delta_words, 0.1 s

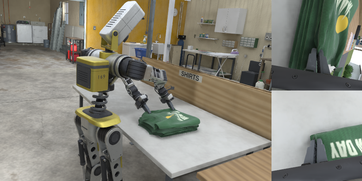R 326 595 1695, 57 82 1, 48 -32 -81, 4. L 140 599 1578, 60 61 -53, 32 -78 -54, 5. Base. Camera 1465, 2 27 96, 100 -8 0

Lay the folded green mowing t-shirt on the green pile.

R down 1 tipaway 0 open 12 L right 0 tipaway 0 close 5 B500500500
